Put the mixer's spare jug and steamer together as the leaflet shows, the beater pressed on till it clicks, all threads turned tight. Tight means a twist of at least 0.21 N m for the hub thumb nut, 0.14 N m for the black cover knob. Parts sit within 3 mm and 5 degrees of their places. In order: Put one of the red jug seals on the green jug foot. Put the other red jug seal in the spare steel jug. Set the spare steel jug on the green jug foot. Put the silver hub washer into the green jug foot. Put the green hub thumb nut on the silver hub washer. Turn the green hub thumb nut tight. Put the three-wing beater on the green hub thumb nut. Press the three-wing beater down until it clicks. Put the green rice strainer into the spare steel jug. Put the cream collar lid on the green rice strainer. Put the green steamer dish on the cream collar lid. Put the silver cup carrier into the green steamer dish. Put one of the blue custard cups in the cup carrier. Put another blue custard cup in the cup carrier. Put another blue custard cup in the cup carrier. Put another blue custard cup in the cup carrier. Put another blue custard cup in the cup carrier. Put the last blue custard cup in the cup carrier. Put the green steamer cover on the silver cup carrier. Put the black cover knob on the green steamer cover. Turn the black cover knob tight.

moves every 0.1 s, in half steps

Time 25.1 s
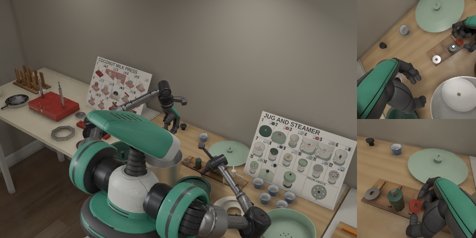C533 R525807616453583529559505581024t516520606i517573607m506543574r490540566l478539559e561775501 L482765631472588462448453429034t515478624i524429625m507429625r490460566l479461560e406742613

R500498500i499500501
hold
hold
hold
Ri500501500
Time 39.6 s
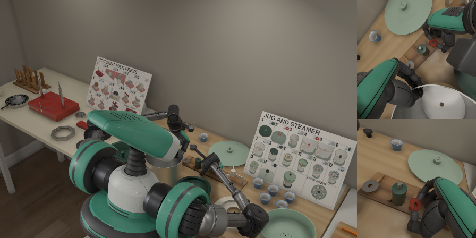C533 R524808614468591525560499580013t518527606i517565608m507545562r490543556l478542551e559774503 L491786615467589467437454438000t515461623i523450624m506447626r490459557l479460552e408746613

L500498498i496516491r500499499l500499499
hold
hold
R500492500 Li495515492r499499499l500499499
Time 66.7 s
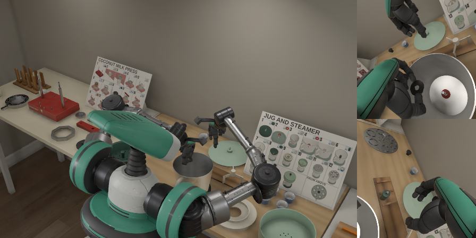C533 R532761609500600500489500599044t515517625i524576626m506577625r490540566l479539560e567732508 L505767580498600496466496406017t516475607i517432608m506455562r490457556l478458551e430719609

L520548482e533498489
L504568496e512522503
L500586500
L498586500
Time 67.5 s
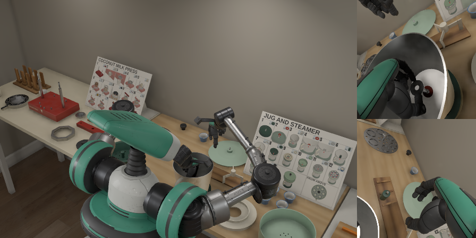C533 R532761609500600500489500599044t515517625i524576626m506577625r490540566l479539560e567732508 L508790578498600496466496406017t516475607i517432608m506455562r490457556l478458551e436726609

hold
hold
L498500500498500498500
L498506500497500492500
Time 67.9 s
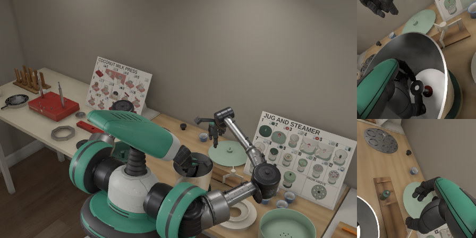C533 R532761609500600500489500599044t515517625i524576626m506577625r490540566l479539560e567732508 L508790577499600495466496406017t516475607i517432608m506455562r490457556l478458551e435726610

L498510500495500489500
L498512500495500489500
L498512500495500489500
L498512500
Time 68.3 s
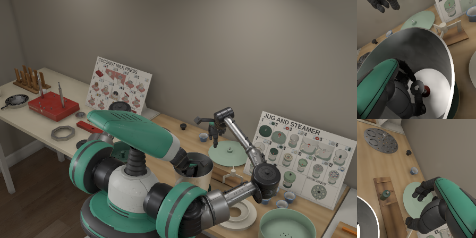C533 R532761609500600500489500599044t515517625i524576626m506577625r490540566l479539560e567732508 L508793577507599492466495406017t516475607i517432608m506455562r490457556l478458551e432729611

L498510500
L500512500
L500512500e504498498
L500512500
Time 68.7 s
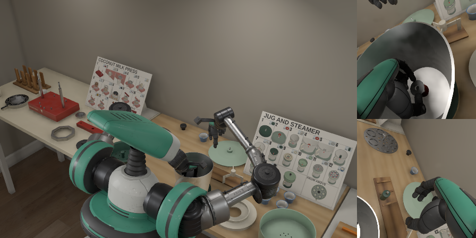C533 R532761609500600500489500599044t515517625i524576626m506577625r490540566l479539560e567732508 L508795577507599492466495406017t516475607i517432608m506455562r490457556l478458551e432730611

L500510500
L500510500
L500510500498500502500
L500512500496500502500
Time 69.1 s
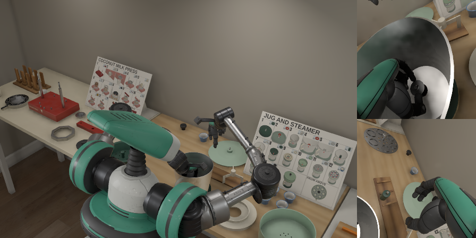C533 R532761609500600500489500599044t515517625i524576626m506577625r490540566l479539560e567732508 L508798578507599491466494406017t516475607i517432608m506455562r490457556l478458551e432730611

L500512500496500502500
L500498500500500500500
L498494500500500500500
hold
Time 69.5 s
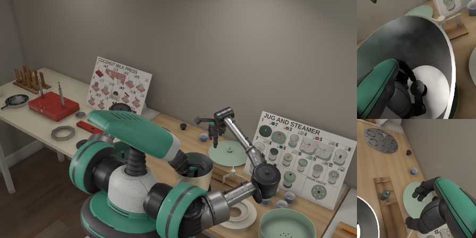C533 R532761609500600500489500599044t515517625i524576626m506577625r490540566l479539560e567732508 L508798578506599490466492406017t516475607i517432608m506455562r490457556l478458551e432731611

hold
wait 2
L500480500498500500500
L500460500
L500454500
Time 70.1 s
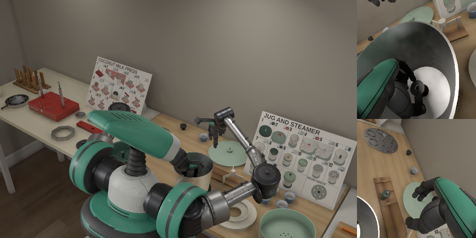C533 R532761609500600500489500599044t515517625i524576626m506577625r490540566l479539560e567732508 L508794578506599489466492406017t516475607i517432608m506455562r490457556l478458551e430730611

L500462500
L500476500
hold
hold
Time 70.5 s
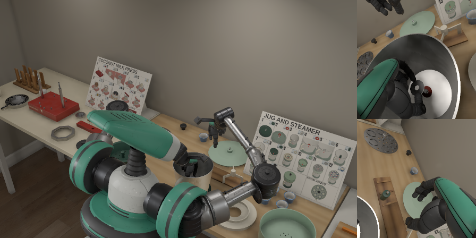C533 R532761609500600500489500599044t515517625i524576626m506577625r490540566l479539560e567732508 L508789578506599489466492406017t516475607i517432608m506455562r490457556l478458551e430728611

hold
L500502498502500500500
L500506498504500500500
L500510498504500500500
L500512498504502500500
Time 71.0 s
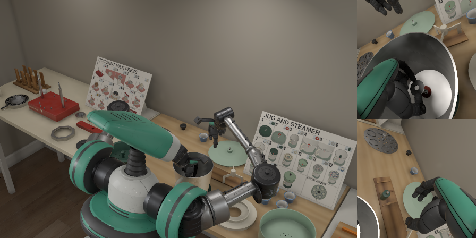C533 R532761609500600500489500599044t515517625i524576626m506577625r490540566l479539560e567732508 L508790577506599491466493406017t516475607i517432608m506455562r490457556l478458551e431728611

L498512500506502501500
L498510500
L500510500
L500512500e506500497
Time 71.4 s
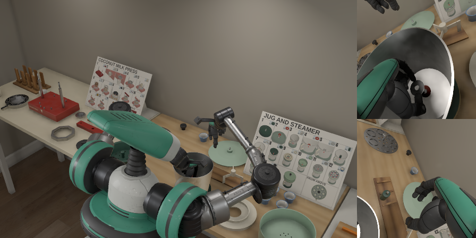C533 R532761609500600500489500599044t515517625i524576626m506577625r490540566l479539560e567732508 L508793578505600493465496406017t516475607i517432608m506455562r490457556l478458551e432729611

L500512500
L500510500
L500510498
L500512498
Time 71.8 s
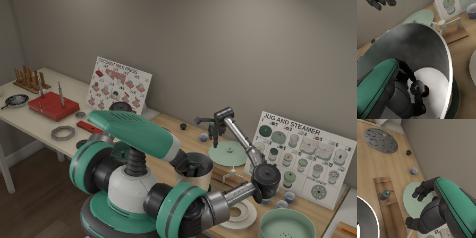C533 R532761609500600500489500599044t515517625i524576626m506577625r490540566l479539560e567732508 L508795578505600493465496406017t516475607i517432608m506455562r490457556l478458551e433729611

L500512500
L500512500
L498512500498500502500
L500512500496500502500
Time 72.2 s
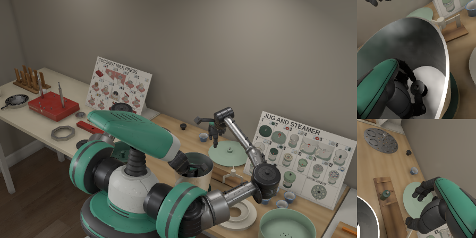C533 R532761609500600500489500599044t515517625i524576626m506577625r490540566l479539560e567732508 L508798577505600493465495406017t516475607i517432608m506455562r490457556l478458551e433731611

L500496500502500498500
L500490500504500498500
L500492498502500498500
hold
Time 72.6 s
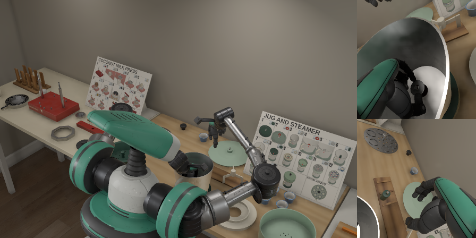C533 R532761609500600500489500599044t515517625i524576626m506577625r490540566l479539560e567732508 L508797578505600493465495406017t516475607i517432608m506455562r490457556l478458551e433731611

hold
hold
L498482500
L498466500
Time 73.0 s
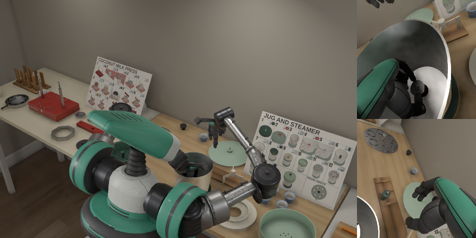C533 R532761609500600500489500599044t515517625i524576626m506577625r490540566l479539560e567732508 L508795578506600493465495406017t516475607i517432608m506455562r490457556l478458551e433730611

L500458500
L500464500
L500478500
L500492500
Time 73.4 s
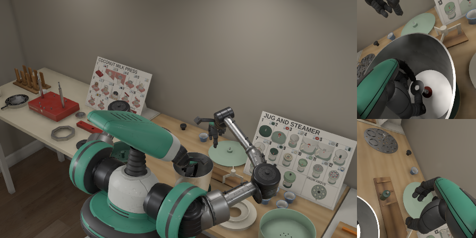C533 R532761609500600500489500599044t515517625i524576626m506577625r490540566l479539560e567732508 L508789577506600493465495406017t516475607i517432608m506455562r490457556l478458551e431728611

hold
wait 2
L500504500500500502500
L500508500
L498512500t499497499
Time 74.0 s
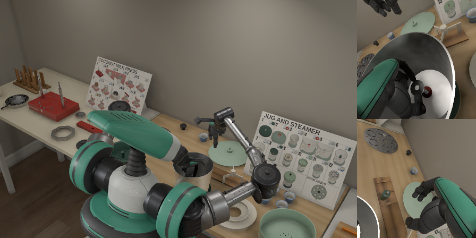C533 R532761609500600500489500599044t515517625i524576626m506577625r490540566l479539560e567732508 L508790578505600493465495406017t516475607i517432608m506455562r490457556l478458551e432728611

L498512500
L498512500502500500500
L500510498
L500510498e504496498
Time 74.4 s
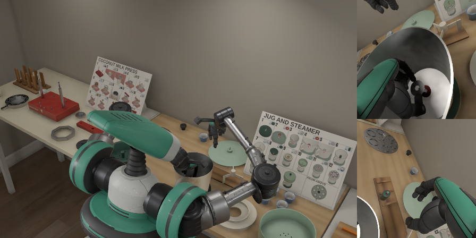C533 R532761609500600500489500599044t515517625i524576626m506577625r490540566l479539560e567732508 L508793578504600494465496406017t516476607i517433608m506455562r490457556l478458551e432729611

L500512500
L500512500
L500512500
L500510500
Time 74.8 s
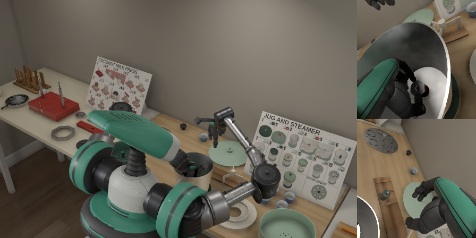C533 R532761609500600500489500599044t515517625i524576626m506577625r490540566l479539560e567732508 L508795578504600494465496406017t516476607i517433608m506455562r490457556l478458551e433729611

L500510500498500502500
L500510500
L500512500
L500512500498500500500
